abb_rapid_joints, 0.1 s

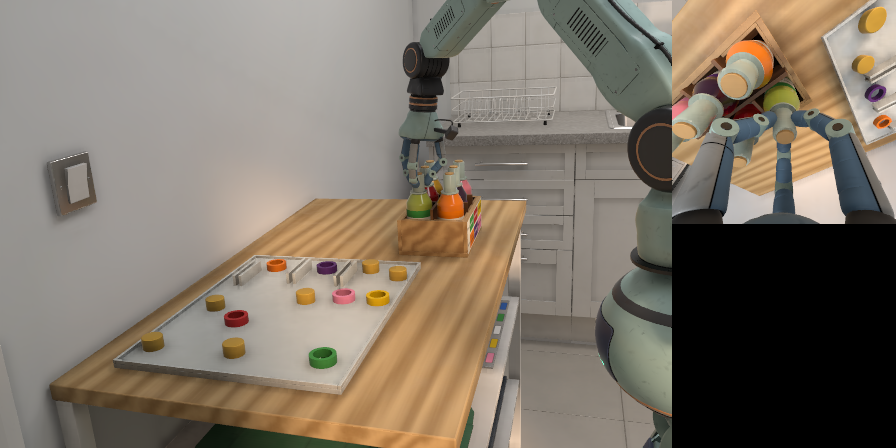R joints 39 32 87 10 53 -70, 453 -344 160, 10 2 -99, 90 43 10, 19, tips 0 -18 146, 16 9 146, -15 9 146. Torso joints 304. Base. Camera 127 1021 478, 34 -90 -28, -94 -34 -8
MoveAbsJ [39.1,32.2,87.0,10.1,52.8,-69.9], vmax, fine, tool0;
g_MoveTo 19.4;
Set_thumb [0.0,-17.8,145.9];
Set_index [15.7,8.6,146.4];
Set_middle [-15.1,8.6,146.2];
Set_torso [304.5];
Set_base [0.0,0.0,0.0];

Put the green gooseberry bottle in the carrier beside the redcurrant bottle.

MoveAbsJ [39.1,32.2,86.9,10.1,52.9,-69.9], vmax, fine, tool0;
g_MoveTo 18.9;
Set_thumb [0.0,-19.8,145.9];
Set_index [17.2,9.2,146.5];
Set_middle [-16.7,9.1,146.2];
Set_base [-0.1,-0.2,0.0];
